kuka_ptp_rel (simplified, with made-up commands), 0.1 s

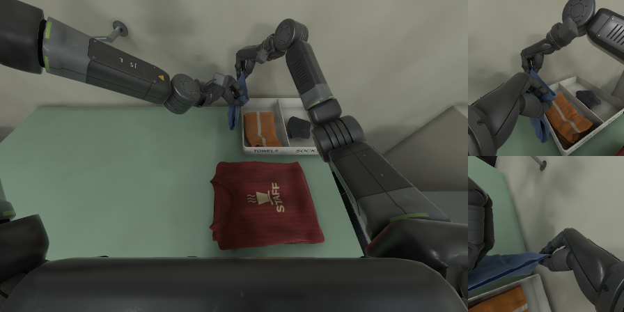R joints 71 7 -30 58 58 -70 -26, 674 -26 235, 17 20 -96, 60 76 26, 0, tips 17 38 126, 23 51 126, 9 51 127, -13 47 121, -28 49 110. L joints 125 23 -138 110 0 -25 167, 526 -23 235, 14 -62 -77, -95 15 -29, 0, tips 16 -42 123, 22 -56 125, 5 -52 125, -13 -49 122, -27 -51 110. Torso joints 295. Base. Head 0 54. Camera 85 1 573, 55 0 -84, 0 -100 0

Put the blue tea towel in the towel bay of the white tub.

R: PTP_REL {A1 -0.17, A2 0.17, A3 0.09, A4 -0.14, A5 0.15, A6 0.10, A7 -0.37}
L: PTP_REL {A1 -1.10, A2 0.17, A3 1.19, A4 -0.26, A5 1.23, A6 -0.41, A7 -1.80}
